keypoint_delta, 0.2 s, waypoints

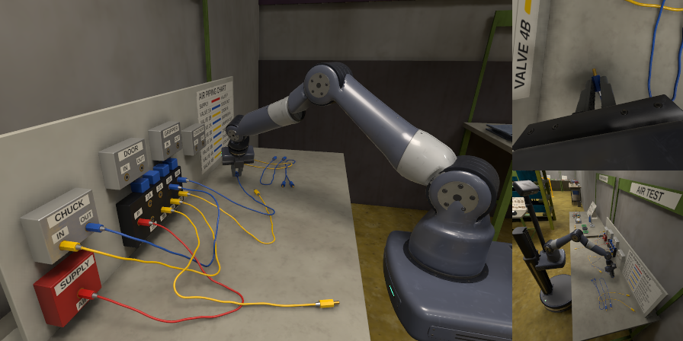R -73 424 1060, -8 87 48, 98 -1 18, 13. Base. Camera 458, 0 37 93, 100 0 0

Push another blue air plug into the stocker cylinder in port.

R499476500513500501488500497
